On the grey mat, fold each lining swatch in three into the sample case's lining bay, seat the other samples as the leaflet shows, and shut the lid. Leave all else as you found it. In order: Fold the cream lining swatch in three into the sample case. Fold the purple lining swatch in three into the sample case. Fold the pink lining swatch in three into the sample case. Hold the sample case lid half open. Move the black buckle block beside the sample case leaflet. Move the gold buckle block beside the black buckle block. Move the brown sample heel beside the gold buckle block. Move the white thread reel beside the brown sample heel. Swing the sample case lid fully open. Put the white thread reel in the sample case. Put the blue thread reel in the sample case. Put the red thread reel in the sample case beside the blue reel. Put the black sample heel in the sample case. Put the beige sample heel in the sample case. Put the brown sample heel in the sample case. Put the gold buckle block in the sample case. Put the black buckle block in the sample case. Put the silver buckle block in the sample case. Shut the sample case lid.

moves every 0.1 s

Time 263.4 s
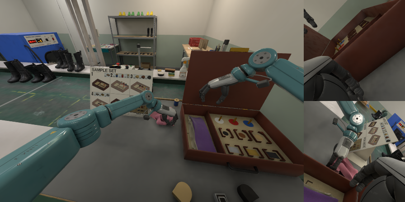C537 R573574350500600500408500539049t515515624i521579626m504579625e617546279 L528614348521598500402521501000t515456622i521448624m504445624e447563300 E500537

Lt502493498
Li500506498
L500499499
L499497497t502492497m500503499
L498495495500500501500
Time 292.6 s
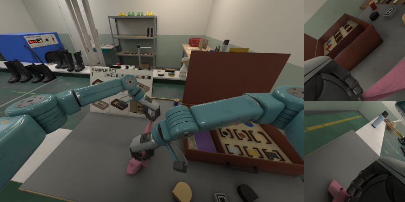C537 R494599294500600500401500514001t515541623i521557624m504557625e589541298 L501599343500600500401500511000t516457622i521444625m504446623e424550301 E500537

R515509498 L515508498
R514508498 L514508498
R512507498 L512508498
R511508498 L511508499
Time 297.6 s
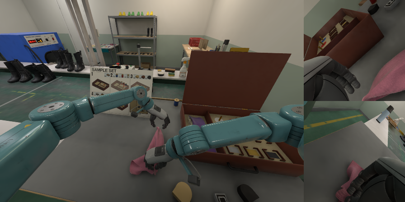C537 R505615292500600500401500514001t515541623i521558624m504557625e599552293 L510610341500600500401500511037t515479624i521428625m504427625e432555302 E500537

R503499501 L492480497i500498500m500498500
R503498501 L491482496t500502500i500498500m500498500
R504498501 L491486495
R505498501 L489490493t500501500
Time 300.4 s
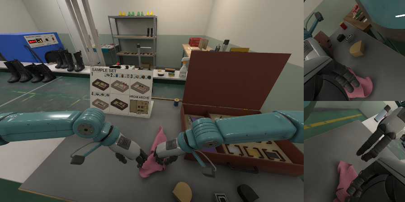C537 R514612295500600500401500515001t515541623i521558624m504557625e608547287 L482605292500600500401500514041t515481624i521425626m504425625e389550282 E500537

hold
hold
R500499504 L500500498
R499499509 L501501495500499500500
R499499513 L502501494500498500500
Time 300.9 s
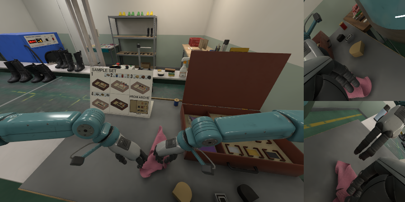C537 R514611297500600500401500515001t515541623i521558624m504557625e608547287 L482605292500600500401500513041t515481624i521425626m504425625e389550282 E500537

R499499514 L503501493500498500500
R498498514 L505502494501497500500
R498499515501499500500 L507502494500497500500
R498499514 L508502495500497500500
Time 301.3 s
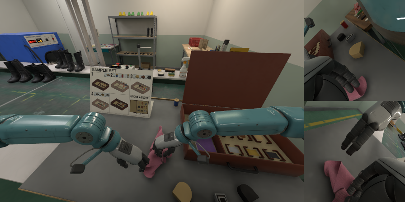C537 R513611303500600500401500514001t515541623i521558624m504557625e606546289 L484606289500600500400500510041t515481624i521425626m504425625e390551283 E500537

R498499513e495496504 L509503496500496500500
R498500512e495496504 L511503496500496500500e508500507
R498500510 L512503496500497500500
R498500508 L511502497500497500500
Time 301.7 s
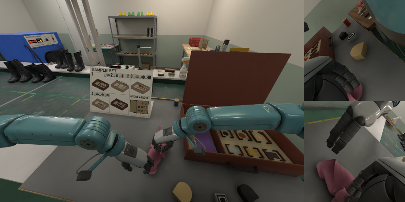C537 R512610309500600500401500514001t515541623i521558624m504557625e604545290 L489607287499600500400499504041t515481624i521425626m504425625e394552286 E500537

R499500506 L509502498
R499500504 L506501499500499499500
hold
L500500500
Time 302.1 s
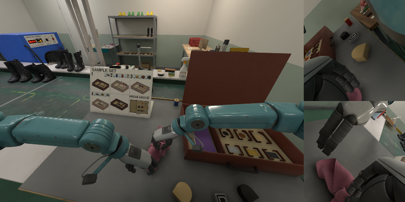C537 R512610310500600500401500514001t515541623i521558624m504557625e603545291 L491608286500600500400500502041t515481624i521425626m504425625e396553287 E500537

hold
hold
hold
L502500502500496501500t500499500i500501500m500501500
L505501503500491501500t500498500i500502500m500502500
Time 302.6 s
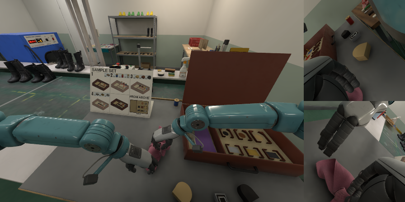C537 R512610310500600500401500514001t515541623i521558624m504557625e603545291 L492608287499600500400499498041t515481624i521425626m504425625e396553288 E500537

L507501504500488501500t500496500i500503500
L508501505500487502500t500498500m500502500
L508502505500486503500t500498500i500502500
L507502504500484502500t500494499i500505499m500503499
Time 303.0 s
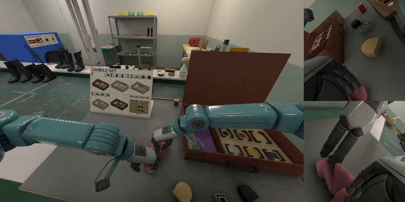C537 R512610310500600500401500514001t515541623i521558624m504557625e603545291 L495609289496600499403496478035t515478624i521428625m504428625e400555290 E500537

L506502503500484501500t500501500i500501500m500501500
L504504503500486501500t500496500i500503500m500502500
L503507502500490502500t500500501i500499500
L502509501500495501500t500497500i500502500
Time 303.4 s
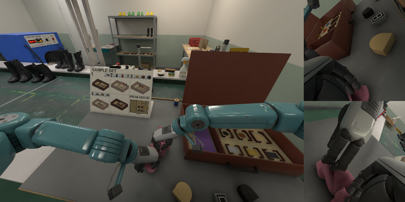C537 R512610310500600500401500514001t515541623i521558624m504557625e603545291 L497611290495600498408494460030t515475624i521431625m504430625e404559292 E500537

L501510501500497501500t500501500i500499500m500501500
L500511501500497501500
L500511500499497501500i500499500e502504500
L501510500
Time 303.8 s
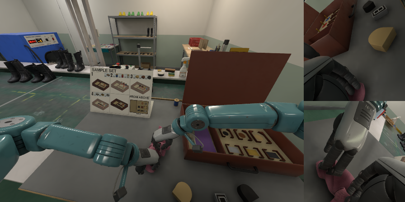C537 R512611310500600500401500514001t515541623i521558624m504557625e603545291 L497615290493600497410493457031t515476624i521430625m504430625e405561292 E500537

L500506500500499500500
hold
hold
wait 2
L500501500
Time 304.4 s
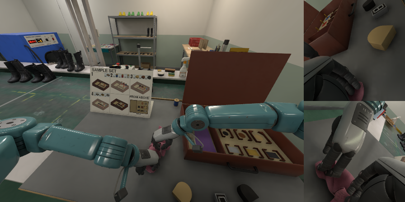C537 R512611310500600500401500514001t515541623i521558624m504557625e603545291 L497616290494600497410493456031t515476624i521430625m504430625e405562291 E500537

hold
L500501500
L500501500
L500502500
L500502500t500499500
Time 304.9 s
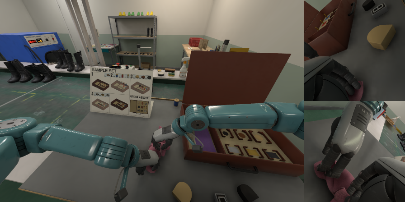C537 R512611310500600500401500514001t515541623i521558624m504557625e603545291 L497617290494600497410493456031t515476624i521430625m504430625e406563291 E500537

L500502500t500495499i500503499m500501499
L500502500t500498500i500502500m500502500
L500502500t500498500m500501500
L500502500t500494499i500504500m500502500
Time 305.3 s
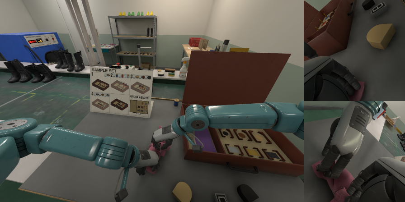C537 R512611310500600500401500514001t515541623i521558624m504557625e603545291 L497618290494600497410493456027t515474624i521432625m504432625e405563291 E500537

Lt500500501i500499500m500500501
Lt500496500i500503500m500502500
Lt500501500i500501500
Lt500497500
Lt500493498i500505499m500503499
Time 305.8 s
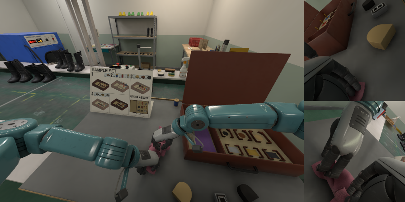C537 R512611310500600500401500514001t515541623i521558624m504557625e603545291 L497618290494600498410494456021t515470624i521433625m504434625e405563291 E500537

Lt500499500i500504500m500503500
Lt500499500i500503500m500501500
Lt500503501i500499500m500500501
Lt500499500i500502499
Lt500495499i500505499m500502500
Lt500499500i500504500m500504500
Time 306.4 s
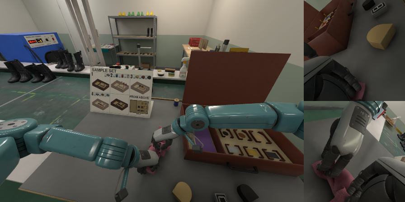C537 R512611310500600500401500514001t515541623i521558624m504557625e603545291 L497618290494600498410493456015t515466623i521436625m504436625e405563291 E500537

hold
Li499500500m500501500
Lt500495499i500504499m500501499
Lt501489497i500507498m500503498
L499502500t500499501i500504500m500503500
